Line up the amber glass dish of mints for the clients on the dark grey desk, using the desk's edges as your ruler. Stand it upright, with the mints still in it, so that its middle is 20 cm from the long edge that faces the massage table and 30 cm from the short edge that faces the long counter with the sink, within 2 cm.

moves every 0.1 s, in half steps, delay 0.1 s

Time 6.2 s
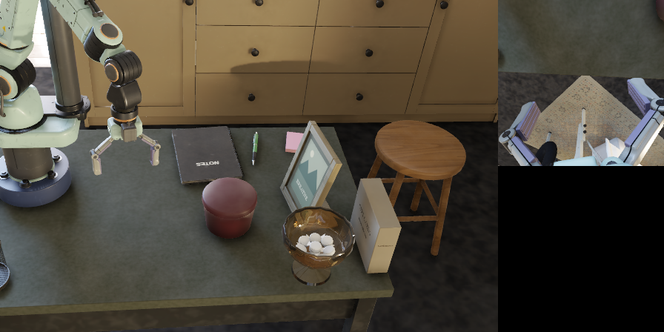C540 R458675452497600493592506539092e415595498

hold
R508502500501502499500
R524504502503506497496
R548508505506514495500
R571514506507522490491
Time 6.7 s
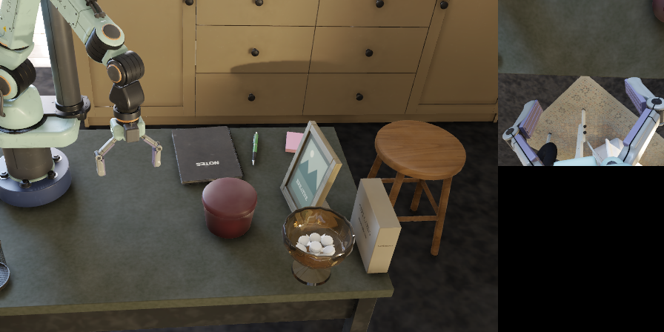C540 R461676453498600494593504536088e417596497

R590516507510530488500
R600518509513536485490
R604518510516542482500
R601518510518544481492
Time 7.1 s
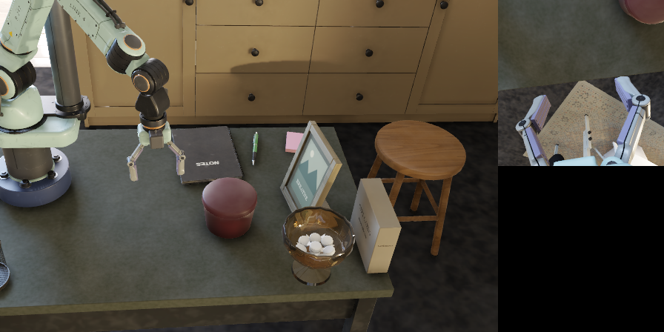C540 R476678454505600500598495519071e424601491

R597518508516546479500
R594518508516546479492
R592516508516546479500
R589516508518546481492
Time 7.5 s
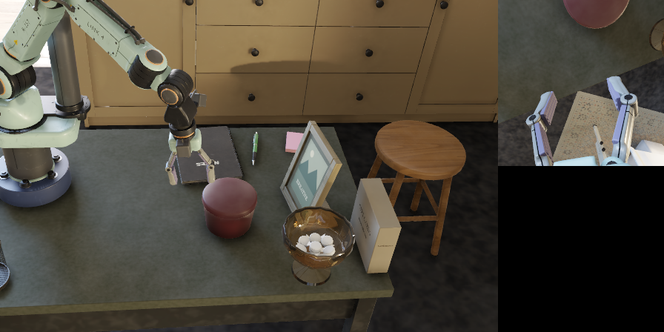C540 R491681455516598506598484493057e430606485

R587516507518546481500
R589516508518546481492
R589518508516546479500
R590520507516546479500
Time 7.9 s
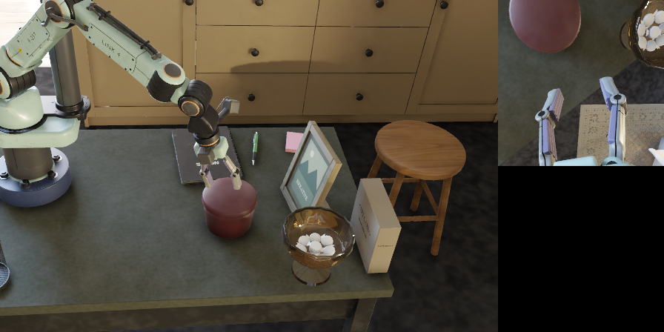C540 R505684456529595510591476467043e435612480

R593526507516546479500
R597532508518546481500
R599540510516544482500
R594546511515540484500
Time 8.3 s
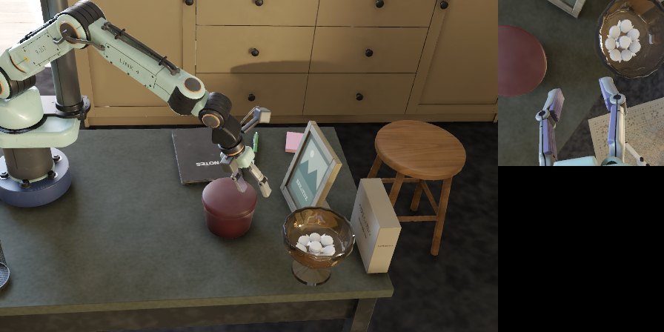C540 R520689457541591510577471443043e441620477

R580550508512534486500
R561548507509526489500
R541538506506516492500
hold
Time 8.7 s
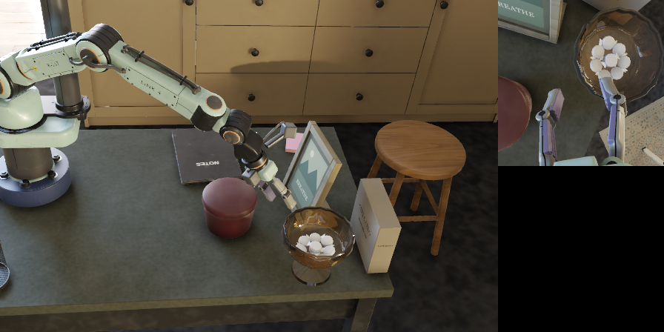C540 R531696458548587508565470430043e447629476

hold
hold
hold
hold
R504512502
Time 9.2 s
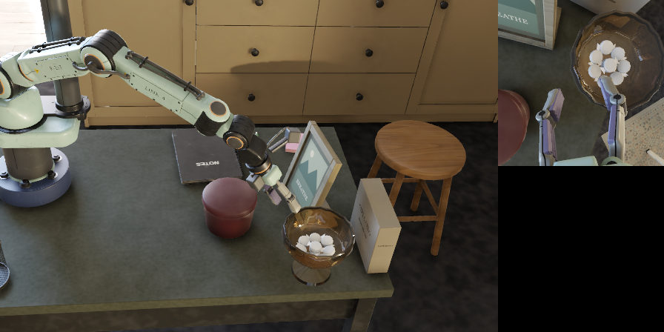C540 R532697459549587508564470429043e448630476

R510524505500500500497
R519540509
R526552511500500500491
R529558511
